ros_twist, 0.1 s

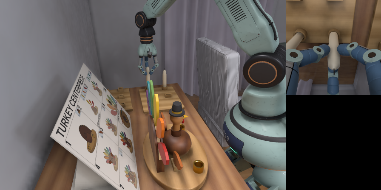R 321 -347 127, 0 0 -100, 87 -49 0, 14, tips 0 -14 146, 14 8 146, -14 7 145. Base. Camera 427 559 481, -7 -88 -47, -99 11 -6

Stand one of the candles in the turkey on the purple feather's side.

twist: {linear: {x: -0.039, y: 0.165, z: 0.062}, angular: {x: 0.00, y: 0.00, z: 0.00}}
gripper: {position: 0.000}
thumb: {thumb_x: 0.000, thumb_y: 0.000, thumb_z: 0.000}
index: {index_x: 0.000, index_y: 0.000, index_z: 0.000}
middle: {middle_x: 0.000, middle_y: 0.000, middle_z: 0.000}
cmd_vel: {linear: {x: 0.000, y: 0.000}, angular: {z: 0.00}}
